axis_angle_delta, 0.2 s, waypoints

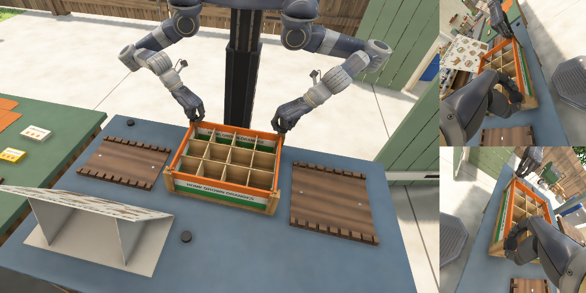R 328 -113 127, 1 2 -100, 26 97 3, 25, tips 14 24 124, 24 64 124, 6 64 123, -10 43 56, -22 41 51. L 325 234 152, 0 0 -100, -26 97 -1, 25, tips 15 -25 124, 26 -64 125, 7 -66 125, -10 -43 56, -22 -42 51. Base. Camera 1024 159 749, -67 -16 -73, -24 97 1

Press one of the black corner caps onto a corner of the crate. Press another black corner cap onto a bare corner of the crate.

right position: -0.1 -0.3 -0.8; rotation: -0.72 0.69 0.09 1.2; gripper: 1.0; thumb: 0.5 3.8 -1.5; index: -0.3 -1.6 -0.5; middle: 0.0 -1.6 -0.6; ring: 0.0 0.0 0.0; little: 0.0 0.0 0.0
left position: 0.1 0.0 0.0; rotation: 0.39 0.90 0.18 0.1; gripper: 1.0; thumb: 0.5 -3.7 -1.6; index: -0.5 2.1 -0.8; middle: -0.1 1.7 -0.8; ring: 0.0 0.0 0.0; little: 0.0 0.0 0.0
base: 0.0 0.0 0.0
